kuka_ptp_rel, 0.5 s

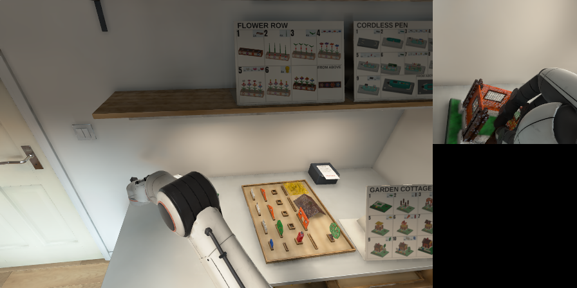R joints -37 52 79 -84 70 110, 741 270 65, 26 -11 -96, 62 -74 26, 0, tips 24 72 171, 32 89 177, 7 45 138, -13 47 96, -28 49 86. Torso joints 536. Base. Camera 31 150 823, 84 -7 -54, -9 -100 0

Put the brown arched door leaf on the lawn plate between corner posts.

PTP_REL {A1 0.03, A2 0.33, A3 -0.14, A4 -0.07, A5 -0.12, A6 0.23}
